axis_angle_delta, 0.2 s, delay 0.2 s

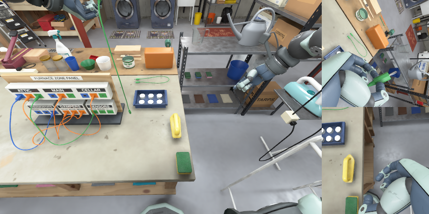R 462 -333 350, -19 80 -57, 59 -37 -72, 20, tips 14 17 91, 14 62 92, 5 37 62, -8 34 55. L 648 84 586, 33 -94 5, -62 -17 77, 4, tips 15 -27 91, 16 -47 92, 5 -38 53, -8 -36 47. Base. Head -8 49. Camera 133 -13 675, 65 -10 -75, -15 -99 0

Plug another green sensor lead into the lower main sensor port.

right position: 0.0 0.0 0.0; rotation: -0.97 -0.21 0.08 0.1; gripper: 2.0; thumb: 0.0 0.0 0.0; index: 0.0 0.0 0.0; middle: 0.0 0.0 0.0; ring: 0.0 0.0 0.1
left position: -2.6 1.8 1.9; rotation: -0.87 -0.41 0.26 3.3; gripper: 0.0; thumb: 0.2 -0.5 -0.2; index: 0.1 0.5 -0.2; middle: 0.0 0.0 -0.1; ring: 0.0 0.1 0.0
base: 0.0 0.0 0.0
